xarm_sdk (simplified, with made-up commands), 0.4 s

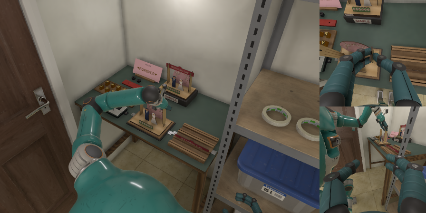R 299 -238 112, 26 96 -9, 97 -26 3, 60, tips 0 -39 145, 12 38 146, -12 38 146. L 566 226 155, 61 11 -78, 6 -99 -9, 0, tips 0 6 144, 12 -7 146, -12 -7 146. Base. Camera -193 -252 951, 62 41 -66, 55 -83 0
right.set_servo_cartesian([298.8, -237.9, 112.3, 161.0, -84.3, 93.9])
right.set_gripper_position(406)
right.move_thumb(0.0, -39.2, 145.3)
right.move_index(11.5, 38.1, 146.0)
right.move_middle(-11.5, 38.1, 146.0)
left.set_servo_cartesian([566.2, 226.1, 155.4, -173.1, -37.9, -0.8])
left.set_gripper_position(0)
left.move_thumb(0.0, 6.2, 144.0)
left.move_index(11.5, -7.3, 145.9)
left.move_middle(-11.5, -7.1, 146.1)
base.move(0.0, 0.0, 0.0)

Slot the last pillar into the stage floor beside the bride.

right.set_servo_cartesian([299.1, -238.1, 112.6, 161.0, -84.3, 93.9])
right.set_gripper_position(408)
right.move_thumb(0.0, -39.4, 145.3)
right.move_index(11.5, 38.5, 146.1)
right.move_middle(-11.5, 38.5, 146.1)
left.set_servo_cartesian([568.5, 225.4, 147.2, -171.1, -38.5, -1.7])
left.move_thumb(0.0, -20.9, 126.0)
left.move_index(11.5, 16.5, 132.1)
left.move_middle(-11.5, 17.9, 132.1)
base.move(0.0, 0.1, 0.0)
